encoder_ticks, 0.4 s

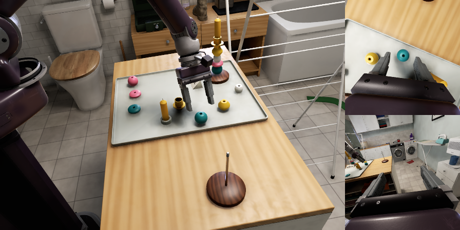R joints 86 60 26 121 -127 -69 158, 230 -238 182, 70 71 -7, 71 -70 2, 94. L joints 73 49 33 69 40 41 49, 278 573 70, 38 -18 -91, -42 -91 1, 64. Torso joints 835. Base. Camera 693 110 565, -58 49 -65, 70 70 -10
3028,2725,2347,3420,602,1262,3846,94,2875,2603,2423,2831,2505,2511,2604,64,835,0,0,2048

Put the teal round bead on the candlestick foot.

3028,2725,2347,3420,602,1262,3846,94,2868,2637,2438,2810,2534,2486,2569,64,835,0,0,2048
